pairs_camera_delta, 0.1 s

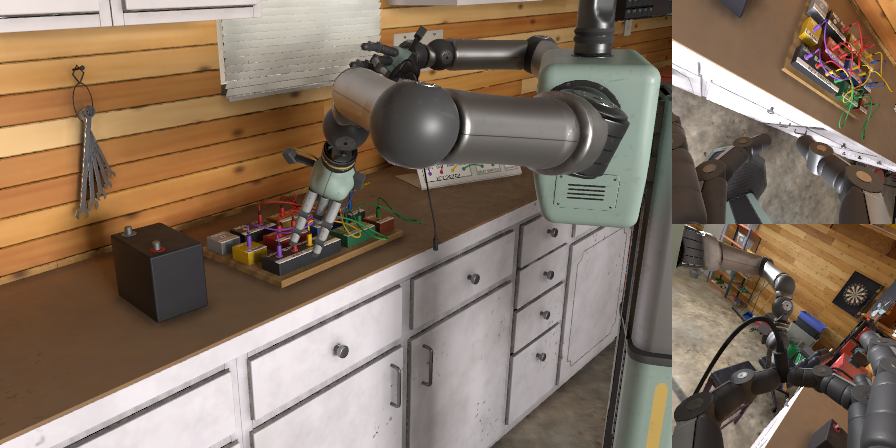R 113 -304 1395, -28 41 -87, -81 -59 -1, 5, tips 0 -13 128, 23 78 145, 0 10 130, -23 78 145. L -19 -29 1270, -15 55 82, 38 -74 56, 23, tips 0 21 145, 23 -98 133, 0 -20 147, -23 -103 129. Base. Camera 658, -2 -94 -33

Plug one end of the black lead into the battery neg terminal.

R: position x=-4 y=+1 z=-1 rotation rx=+0.0 ry=+0.0 rz=-0.2 grip=-5 thumb thumb_x=+0 thumb_y=+7 thumb_z=-4 index index_x=+0 index_y=+0 index_z=+0 middle middle_x=+0 middle_y=-13 middle_z=-8 ring ring_x=+0 ring_y=+0 ring_z=+0 | L: position x=-4 y=+2 z=+0 rotation rx=+0.1 ry=+0.1 rz=-0.2 grip=+1 thumb thumb_x=+0 thumb_y=+0 thumb_z=+0 index index_x=+0 index_y=-4 index_z=-4 middle middle_x=+0 middle_y=-1 middle_z=-1 ring ring_x=+0 ring_y=+0 ring_z=+0 | base forward=+0 left=-3 turn_left=-0.7
